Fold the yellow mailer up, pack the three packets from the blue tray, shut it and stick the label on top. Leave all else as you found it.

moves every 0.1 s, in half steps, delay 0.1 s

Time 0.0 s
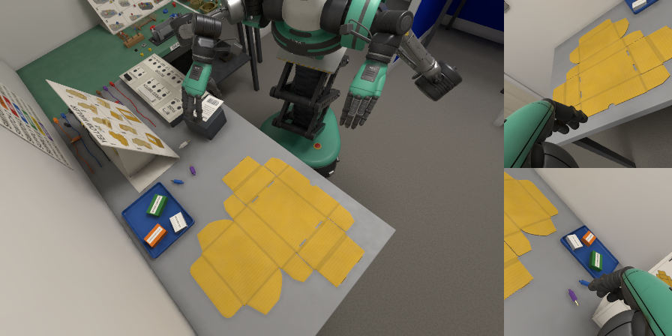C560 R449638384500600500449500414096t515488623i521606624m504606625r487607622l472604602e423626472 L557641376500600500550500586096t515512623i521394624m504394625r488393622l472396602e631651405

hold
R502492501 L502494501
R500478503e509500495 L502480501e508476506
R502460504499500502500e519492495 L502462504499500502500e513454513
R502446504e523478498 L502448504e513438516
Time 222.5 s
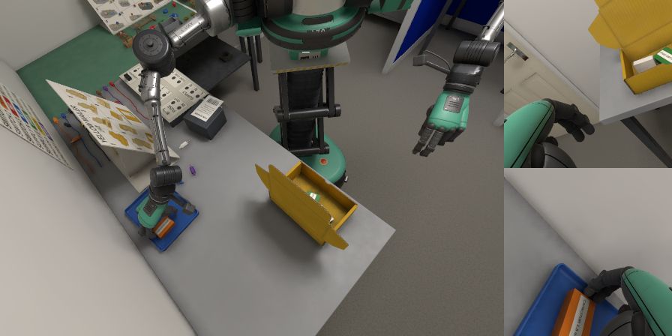C560 R407680306487598512434500425080t515499624i524594625m506594626r490540566l478539560e423597397 L597647348494599487543514589060t515491624i524416625m506416625r490460566l478461560e663593442

R499508489500484500500
R498512496
R501514498
R502514501t500503500i500495500m500498499
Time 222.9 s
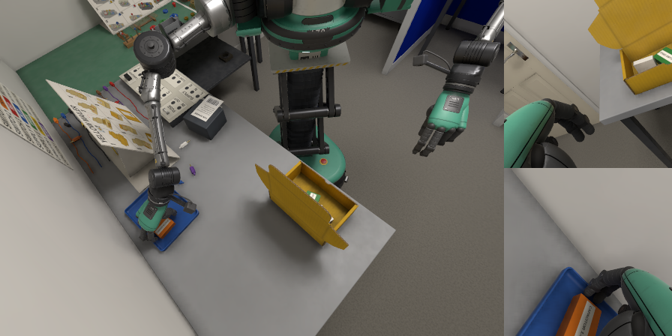C560 R407683305486598511440500420080t515499624i524594625m506594626r490540566l478539560e423598397 L597647348494599487543514589060t515491624i524416625m506416625r490460566l478461560e663593442

R498508499t500509500i500490500m500492499
R494502498t500512500i500493500m500488500
R494502498t500505500i500493500m500490500
R497502497t500504500i500494500m500495500
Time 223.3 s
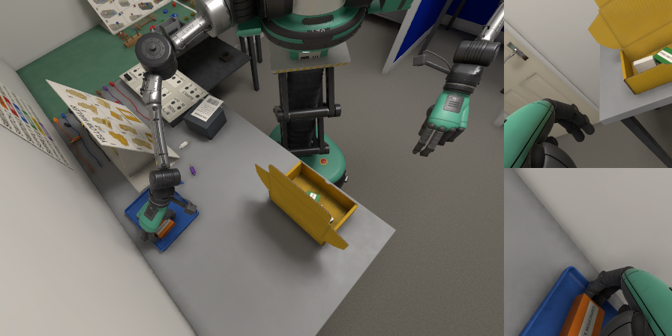C560 R406684304486598510440500420062t515509624i524586625m506584625r490540566l478539560e424599396 L597647348494599487543514589060t515491624i524416625m506416625r490460566l478461560e663593442

R495502496i499497501m501500500
R494502498500500500500t501510500i499495501m500498500r500500498l501500498
Rt501517499i499494500m500494499r500500497
Rt501518499i500494500m500493499l501500497
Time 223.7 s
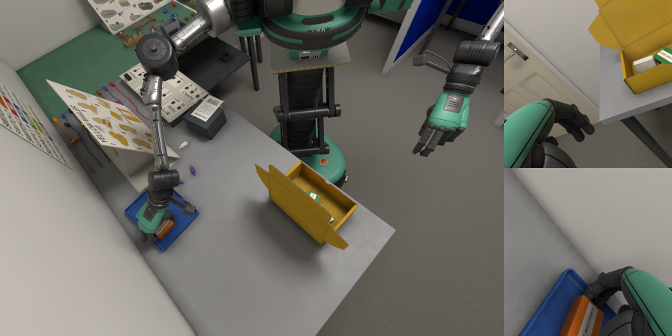C560 R406684304486598510440499420058t515511625i524583626m506584625r490540564l479539558e424599396 L597647348494599487543514589060t515491624i524416625m506416625r490460566l478461560e663593442

Rt501518498i500491499m500491498r500500497l501500497
Rm500490499r500500497
Rr500500497l501500498
Rr500500497l500500498
hold
Rt500518498r500501497l500500498
R499500502
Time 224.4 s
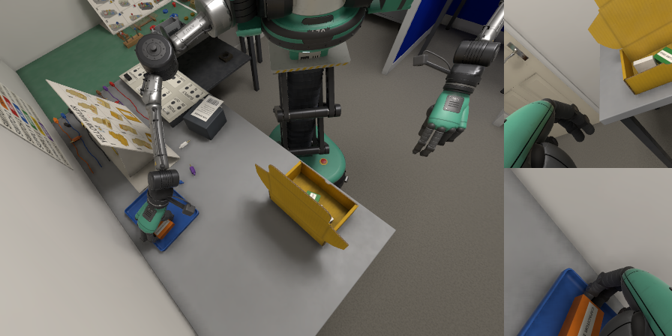C560 R405684304486598510440499420057t515511625i524583625m506583625r490540559l479539554e424599396 L597647348494599487543514589060t515491624i524416625m506416625r490460566l478461560e663593442

R499480502
R500460500t500517498r499501498l500501499
R500444500
R508446506e487474513
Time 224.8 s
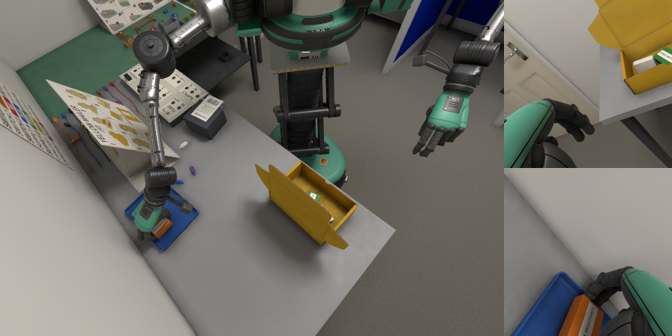C560 R405677304486598510440500420057t515511625i524583625m507583625r490541557l479540552e422597398 L597647348494599487543514589060t515491624i524416625m506416625r490460566l478461560e663593442

R535456527498502499500e478472526
R569472549497504497500t501516498m500492498r500502499l500501499
R587480561497506497500
R591480562497506497500
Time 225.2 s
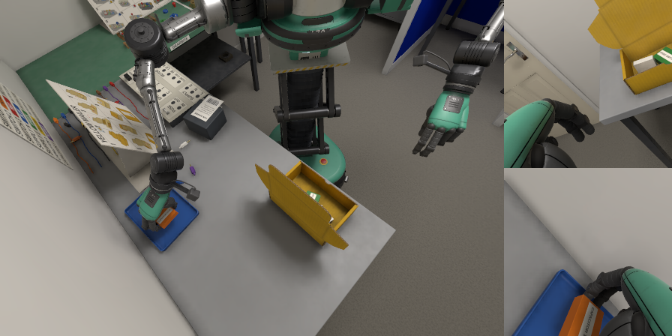C560 R417670312487599508438499422057t515511624i524583625m507583625r490543556l478541551e417592405 L597647348494599487544514589060t515491624i524416625m506416625r490460566l478461560e663593442

R591480562498506496500i499493500l500501500
R592482561498506496500t501515499m499493499
R594484559498506496500e496490507
R594486559498506496500t501514499e501490498
